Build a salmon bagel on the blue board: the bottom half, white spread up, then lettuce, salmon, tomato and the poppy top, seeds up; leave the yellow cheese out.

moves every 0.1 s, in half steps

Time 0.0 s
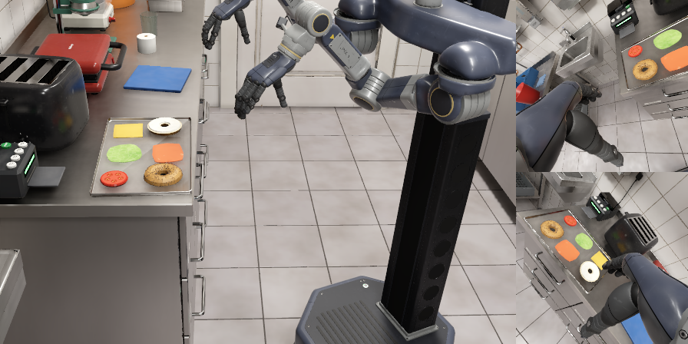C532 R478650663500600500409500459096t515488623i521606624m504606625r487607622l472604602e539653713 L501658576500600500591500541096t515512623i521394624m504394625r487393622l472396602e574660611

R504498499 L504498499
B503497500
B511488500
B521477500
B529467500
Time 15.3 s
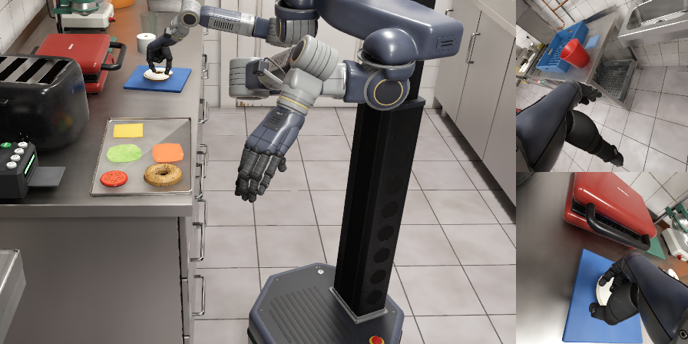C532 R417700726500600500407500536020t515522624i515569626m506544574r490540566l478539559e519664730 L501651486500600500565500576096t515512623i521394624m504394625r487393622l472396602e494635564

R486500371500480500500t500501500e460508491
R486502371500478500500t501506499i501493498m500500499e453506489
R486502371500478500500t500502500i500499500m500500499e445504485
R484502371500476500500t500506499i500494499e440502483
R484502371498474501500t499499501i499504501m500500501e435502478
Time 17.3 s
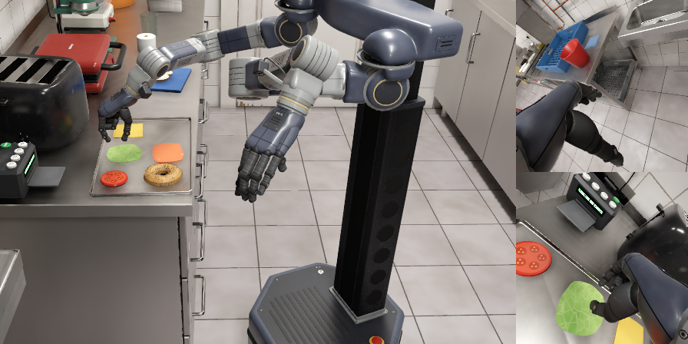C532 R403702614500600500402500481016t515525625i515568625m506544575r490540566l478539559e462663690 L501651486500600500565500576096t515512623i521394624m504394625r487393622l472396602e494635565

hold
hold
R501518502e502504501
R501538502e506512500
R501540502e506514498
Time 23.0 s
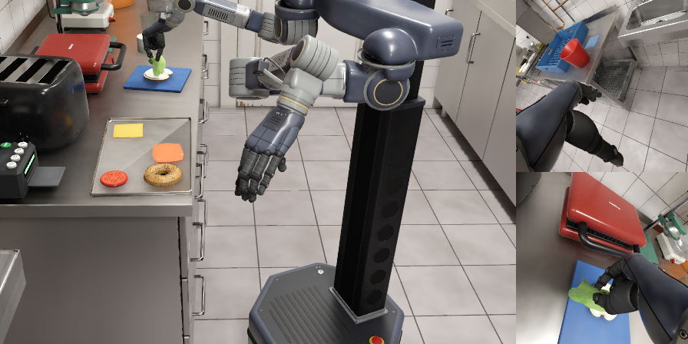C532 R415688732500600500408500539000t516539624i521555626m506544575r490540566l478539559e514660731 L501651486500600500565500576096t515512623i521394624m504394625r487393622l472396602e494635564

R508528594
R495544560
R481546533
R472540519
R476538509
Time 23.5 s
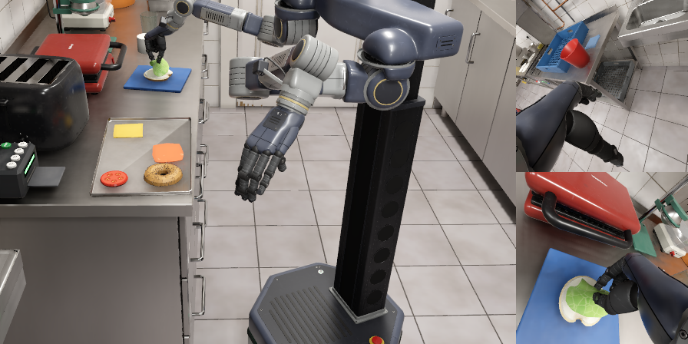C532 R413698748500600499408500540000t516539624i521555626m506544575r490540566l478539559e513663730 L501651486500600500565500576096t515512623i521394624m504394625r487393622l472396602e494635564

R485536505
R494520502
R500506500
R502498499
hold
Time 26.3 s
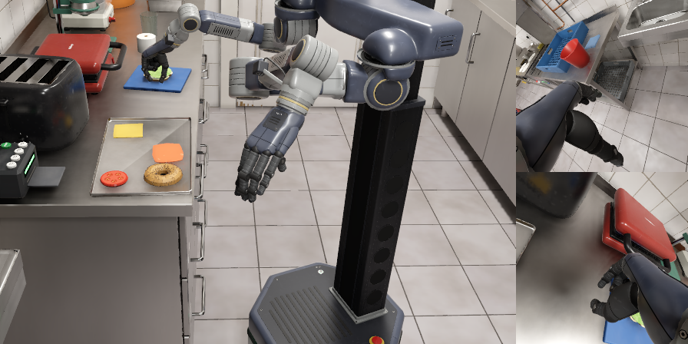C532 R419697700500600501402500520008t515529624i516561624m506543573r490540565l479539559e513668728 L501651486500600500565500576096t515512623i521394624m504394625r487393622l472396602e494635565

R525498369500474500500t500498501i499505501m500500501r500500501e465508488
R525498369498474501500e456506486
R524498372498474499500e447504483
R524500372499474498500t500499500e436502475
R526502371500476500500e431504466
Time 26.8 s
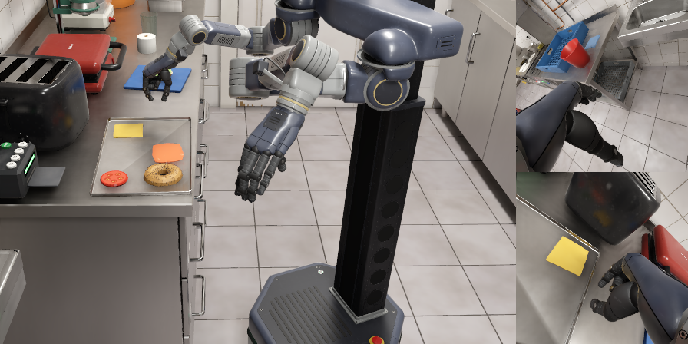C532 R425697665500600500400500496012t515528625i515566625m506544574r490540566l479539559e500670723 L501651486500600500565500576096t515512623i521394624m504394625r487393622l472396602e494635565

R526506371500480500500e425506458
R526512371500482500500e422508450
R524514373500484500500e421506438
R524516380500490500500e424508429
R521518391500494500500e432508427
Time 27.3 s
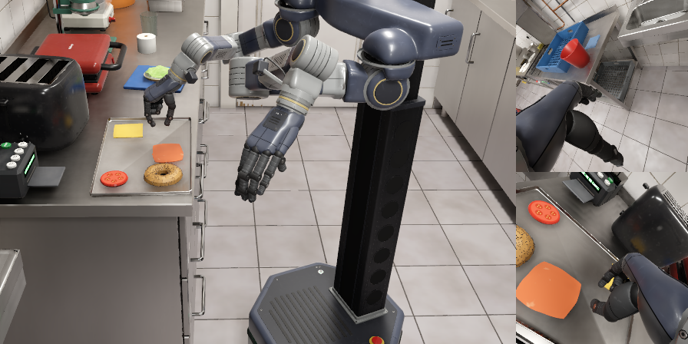C532 R432700630500600501402500480013t515527624i515566625m506544574r490540566l479539559e479671708 L501651486500600500565500576096t515512623i521394624m504394625r487393622l472396602e494635565

R518514415e450508438
R512508444e468504455
R508502472498500501500
R504500493
hold
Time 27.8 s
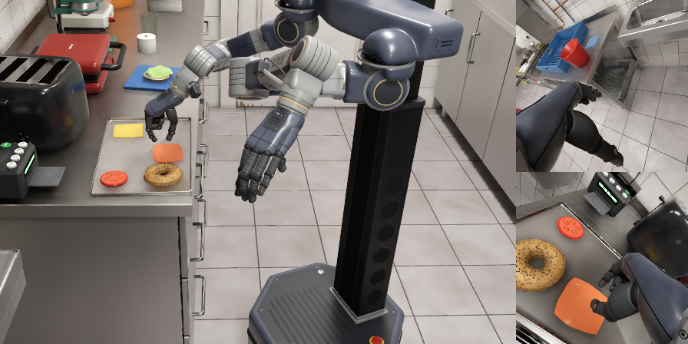C532 R434703616500600500402500479013t515527624i515566625m506544574r490540566l479539559e472672697 L501651486500600500565500576096t515512623i521394624m504394625r487393622l472396602e494635565

hold
hold
hold
R501526502
R501552504
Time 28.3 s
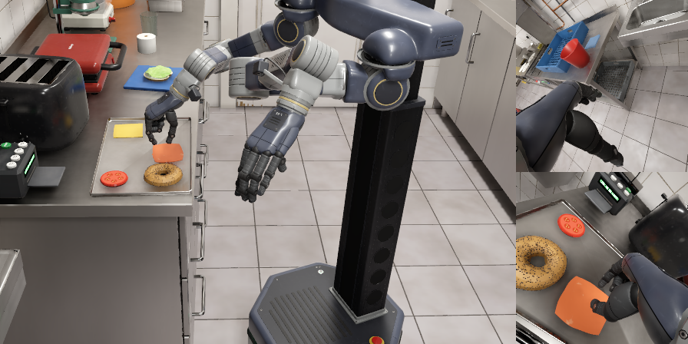C532 R434707617500600500402500479013t515527624i515566625m506544574r490540566l479539559e473674698 L501651486500600500565500576096t515512623i521394624m504394625r487393622l472396602e494635565

R501550502
R501532502
R502516499
hold
hold
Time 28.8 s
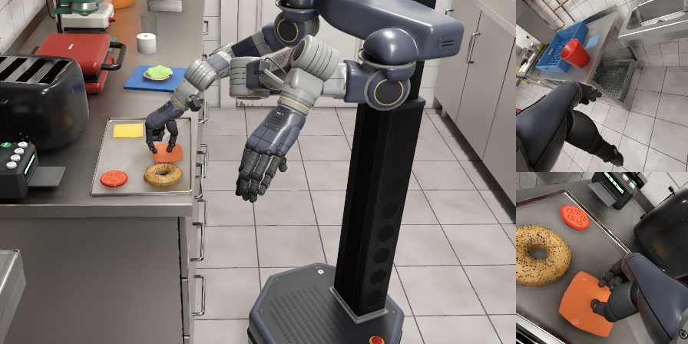C532 R434712617500600500402500479013t515527624i515566625m506544574r490540566l479539559e476677698 L501651486500600500565500576096t515512623i521394624m504394625r487393622l472396602e494635565

hold
Rt502514500i505491500
hold
Ri504490499
Ri502491498
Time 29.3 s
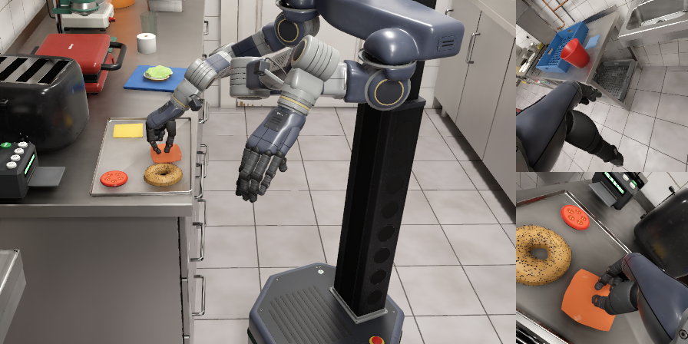C532 R434712617500600500402500479000t515536625i520556625m506544574r490540566l479539559e476677698 L501651486500600500565500576096t515512623i521394624m504394625r487393622l472396602e494635565

hold
hold
hold
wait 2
R501492502e494492502
R501476502e488484502
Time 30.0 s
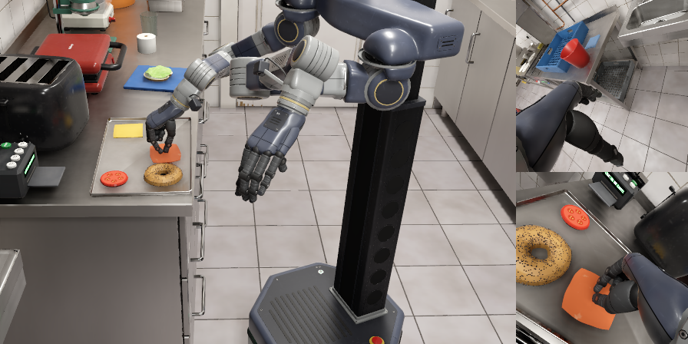C532 R434712617501600500402501479000t516539625i521552624m506544574r490540566l479539559e476677698 L501651486500600500565500576096t515512623i521394624m504394625r487393622l472396602e494635565

R499450504e483478499
R502432508e479472500
R502428512e480468504
R500438515e485472505
R501464510
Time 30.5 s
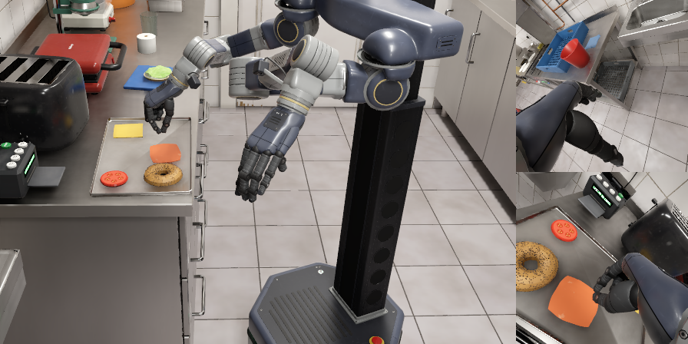C532 R433696619500600500402500479000t516540625i521552624m506544574r490540566l479539559e471669699 L501651486500600500565500576096t515512623i521394624m504394625r487393622l472396602e494635565

hold
hold
hold
hold
hold
R500516492t499490500i495511502
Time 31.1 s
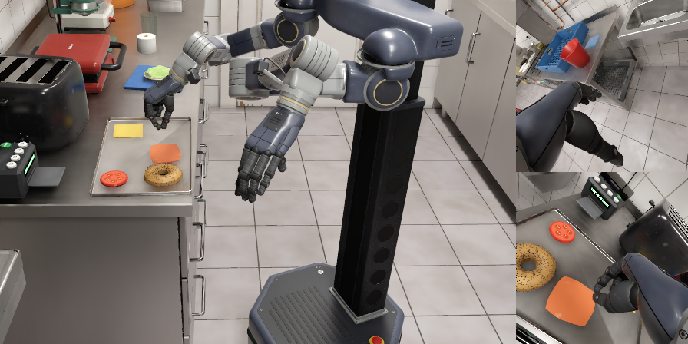C532 R433695620500600500402500479000t516540625i521552624m506544574r490540566l479539559e471669699 L501651486500600500565500576096t515512623i521394624m504394625r487393622l472396602e494635565

R497534484t499487500i494514502
R497536484500502500500i495512501
R498528488
R500516494
hold
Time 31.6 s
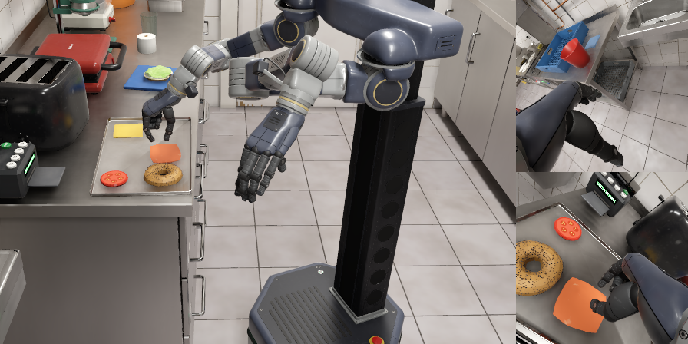C532 R432703617500600500402500480013t515527625i516566626m506544574r490540566l479539559e472673697 L501651486500600500565500576096t515512623i521394624m504394625r487393622l472396602e494635565

R502498499
hold
R502502499
R500520500
R500536500499500498500e509510502
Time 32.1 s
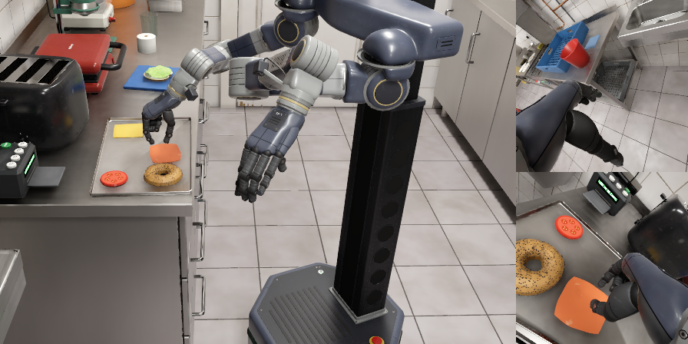C532 R432706616501600500402501480013t515527625i516566626m506544574r490540566l479539559e472674697 L501651486500600500565500576096t515512623i521394624m504394625r487393622l472396602e494635565

R500538500501500496500e507508502
R500534500
R500528500499500498500
R502518499499500498500
hold
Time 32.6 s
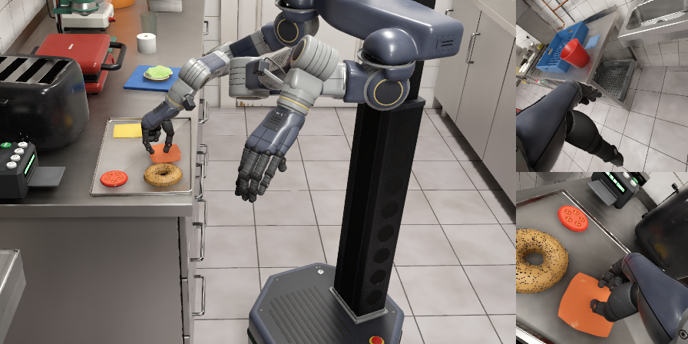C532 R432712616503600500402503480013t515527625i515565625m506544574r490540566l479539559e474676697 L501651486500600500565500576096t515512623i521394624m504394625r487393622l472396602e494635565

R504508499i499502500
hold
hold
R504508501t501508500i504495501
Rt501514499i504492500
Ri504492500
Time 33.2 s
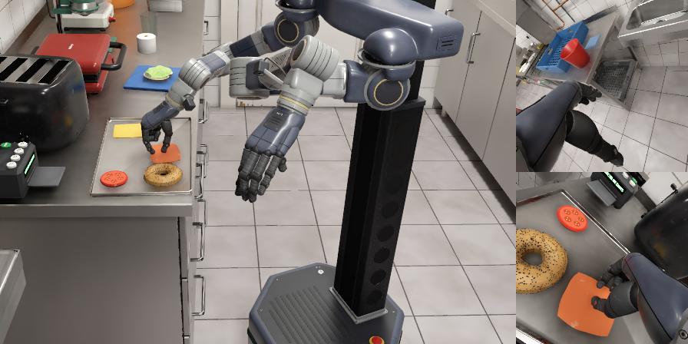C532 R431712617502600500402502480002t516535624i518561626m506544574r490540566l479539559e474676697 L501651486500600500565500576096t515512623i521394624m504394625r487393622l472396602e494635565

Ri503489498
hold
hold
hold
hold
hold
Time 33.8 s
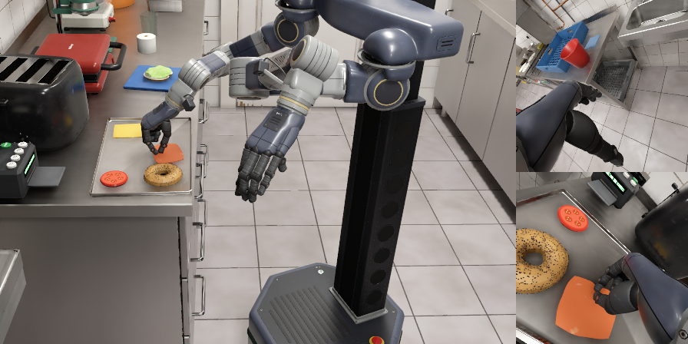C532 R431712616503600500402503480000t516541624i521554624m506544574r490540566l479539559e474676697 L501651486500600500565500576096t515512623i521394624m504394625r487393622l472396602e494635565

R506492498
R506476500
R501448504i500499500
R500430508t501501500e475464501
R500440508
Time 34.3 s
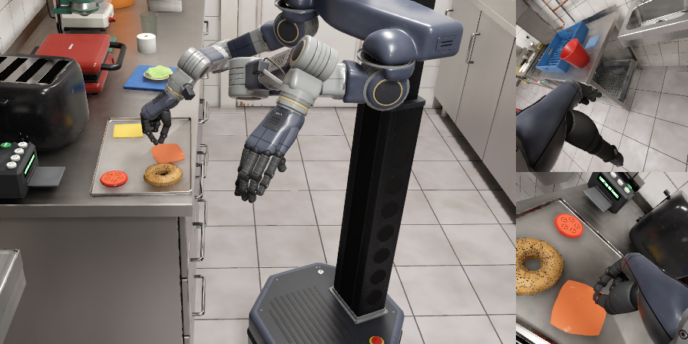C532 R432703617503600500402503480000t516540624i521553624m506544574r490540566l479539559e471672697 L501651486500600500565500576096t515512623i521394624m504394625r487393622l472396602e494635565

R502472506
hold
hold
R510506497499492502500t499491501i496506501
R517510495499484504500t499484500i495516501
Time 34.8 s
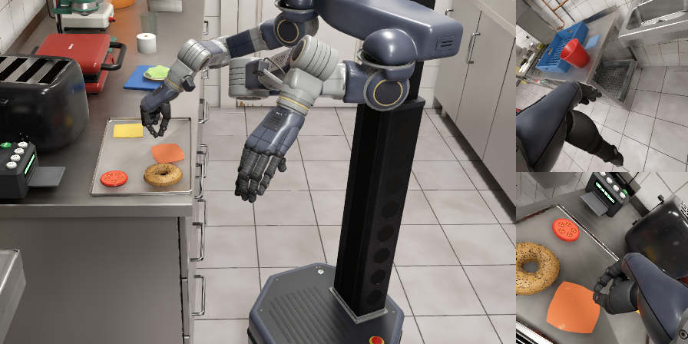C532 R432700618503600500402503479000t516540624i521553625m506544574r490540566l479539559e471671698 L501651486500600500565500576096t515512623i521394624m504394625r487393622l472396602e494635565

R519512494499484504500
R517510495499488504500i497510500
R511506497t500497500
hold
R502500499
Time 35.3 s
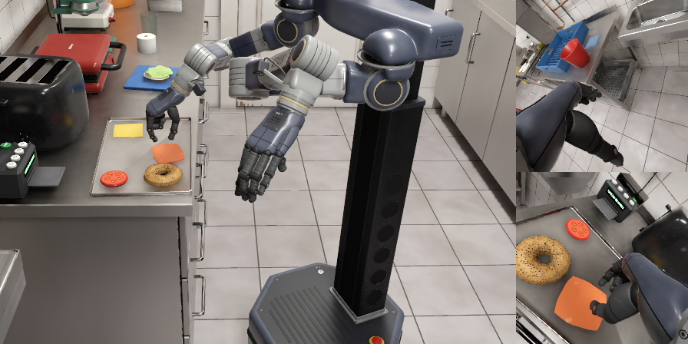C532 R435702617500600500405500469017t515525624i515568625m506544574r490540566l479539559e473673700 L501651486500600500565500576096t515512623i521394624m504394625r487393622l472396602e494635565

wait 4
R501500502
hold
hold
hold
R506518498
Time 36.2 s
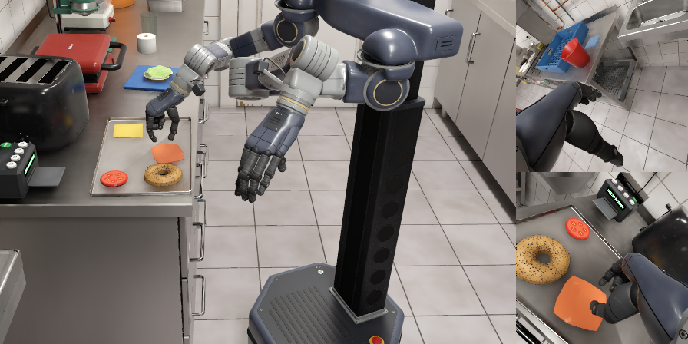C532 R435703617500600500405500469017t515525624i515569625m506544574r490540566l479539559e474673700 L501651486500600500565500576096t515512623i521394624m504394625r487393622l472396602e494635565

R507538496502500499500
R505542496
R502536499e509508502
R501526502499500498500
R502518499
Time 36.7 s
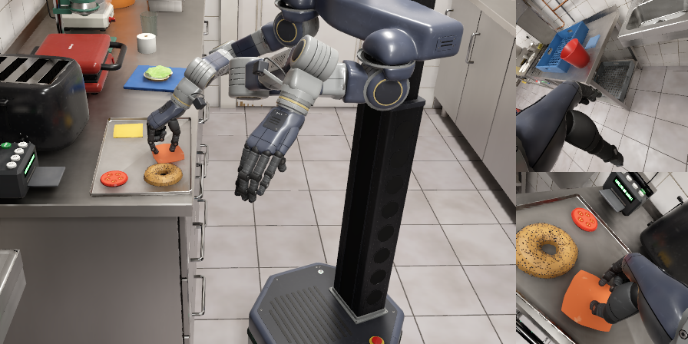C532 R435712616501600501405501469017t515525624i515569625m506544574r490540566l479539559e477676700 L501651486500600500565500576096t515512623i521394624m504394625r487393622l472396602e494635565

hold
hold
hold
Rt501508500i505494500
Rt502516500i505492501
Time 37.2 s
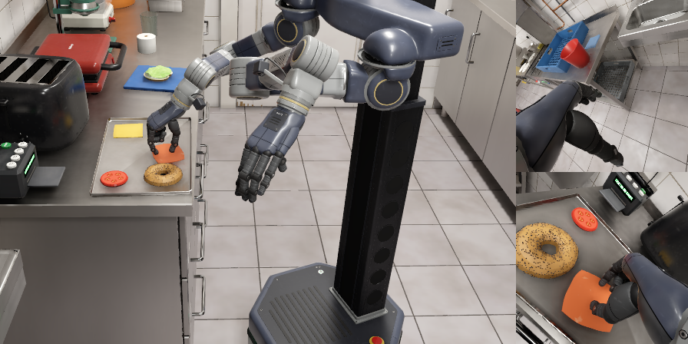C532 R435712616501600500405501469016t515525624i516568625m506544574r490540566l479539559e477676700 L501651486500600500565500576096t515512623i521394624m504394625r487393622l472396602e494635565

hold
Ri503491500
Ri502488498
hold
hold
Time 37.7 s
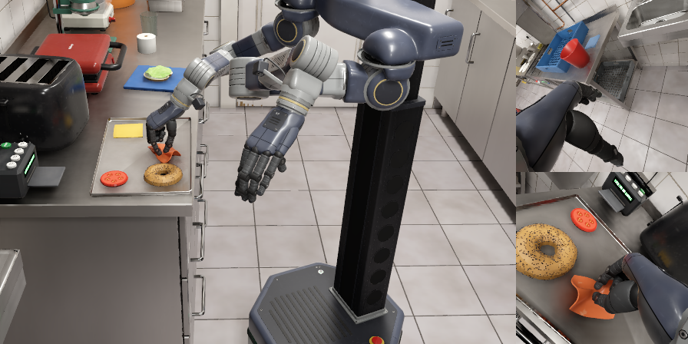C532 R435712616500600500405500469000t516540624i521557626m506544574r490540566l479539559e477676700 L501651486500600500565500576096t515512623i521394624m504394625r487393622l472396602e494635565

hold
hold
R506510500
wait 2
R506496500
R506478500
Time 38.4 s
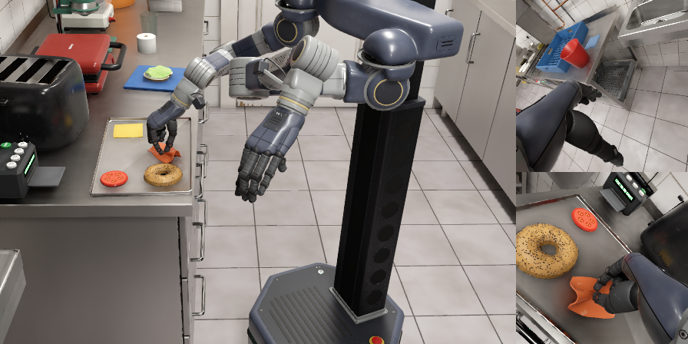C532 R435711616501600500405501469000t516540624i521554625m506544574r490540566l479539559e477676700 L501651486500600500565500576096t515512623i521394624m504394625r487393622l472396602e494635565

R501450504
R500432508
R502428512e476464503
R500438513e478462504
R500464508e490480501
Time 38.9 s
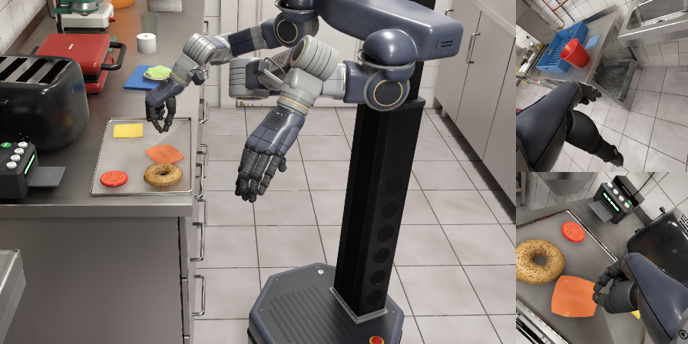C532 R435695619501600500405501469000t516540624i521553625m506544574r490540566l479539559e472669701 L501651486500600500565500576096t515512623i521394624m504394625r487393622l472396602e494635565

hold
hold
R500510492500488500500t499497500i499500500
R497520484499474502500t498488500i494512501
R497524482499468502500t499481500i496520501
